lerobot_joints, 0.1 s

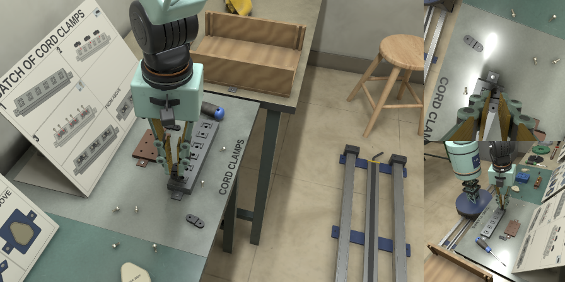R joints 39 46 102 1 31 -142, 639 -496 72, 1 1 -100, 98 20 1, 16. Torso joints 145. Camera 394 28 726, 21 -67 -71, -96 -29 0
{"j1.pos": 39.4, "j2.pos": 46.4, "j3.pos": 102.3, "j4.pos": 1.5, "j5.pos": 31.0, "j6.pos": -142.1, "grip.pos": 9, "t1.pos": 145.5}

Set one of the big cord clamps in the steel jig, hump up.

{"j1.pos": 40.6, "j2.pos": 46.9, "j3.pos": 102.0, "j4.pos": 0.5, "j5.pos": 31.0, "j6.pos": -132.9, "grip.pos": 0, "t1.pos": 145.4}
